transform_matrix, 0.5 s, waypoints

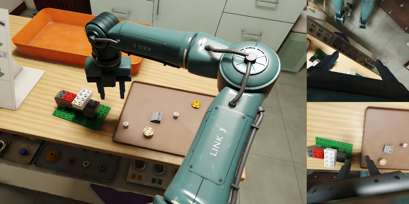R 478 -197 110, 0 -1 -100, -10 -100 1, 44. L 332 119 217, 0 0 -100, 0 100 0, 110. Base. Camera 57 -202 589, 61 -17 -78, -19 -98 7
right matrix: 0.995 -0.098 0.000 0.478 -0.098 -0.995 -0.009 -0.197 0.000 0.009 -1.000 0.110; gripper: 0.044
left matrix: -1.000 -0.001 -0.001 0.332 -0.001 1.000 -0.001 0.119 0.001 -0.001 -1.000 0.217; gripper: 0.110
base: 0.000 0.000 0.000

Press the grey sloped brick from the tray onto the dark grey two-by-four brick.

right matrix: 0.771 -0.637 -0.003 0.465 -0.637 -0.771 -0.004 -0.243 0.000 0.005 -1.000 0.101
left matrix: -1.000 -0.001 0.004 0.332 -0.001 1.000 0.000 0.119 -0.004 0.000 -1.000 0.217
